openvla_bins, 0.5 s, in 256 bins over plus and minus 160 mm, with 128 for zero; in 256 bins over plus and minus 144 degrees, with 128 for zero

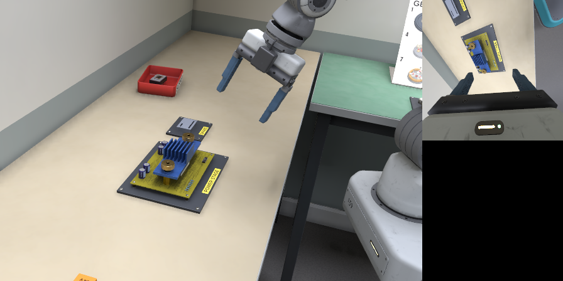R 62 -75 873, -46 77 44, 78 59 -22, 90. Base. Camera 540, 9 -87 -48

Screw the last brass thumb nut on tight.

136 126 121 130 124 128 254 128 128 128
